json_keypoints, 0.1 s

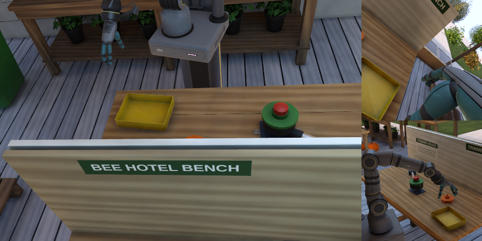R 459 -53 247, 0 0 -100, 100 0 0, 81, tips 13 -10 103, 18 89 104, 3 90 105. Base. Camera 1214 607 918, -58 -34 -74, -38 92 -13
{"arm": {"points": [458.5, -53.1, 366.9, 408.2, -53.2, 246.8, 508.8, -53.2, 246.9], "thumb": [12.6, -10.3, 103.3], "index": [17.8, 89.0, 104.3], "middle": [3.4, 89.6, 105.3]}, "base": [0.0, 0.0, 0.000]}

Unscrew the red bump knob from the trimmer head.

{"arm": {"points": [458.5, -54.8, 367.3, 408.2, -54.9, 247.3, 508.8, -54.8, 247.3]}, "base": [0.4, 6.5, 0.006]}
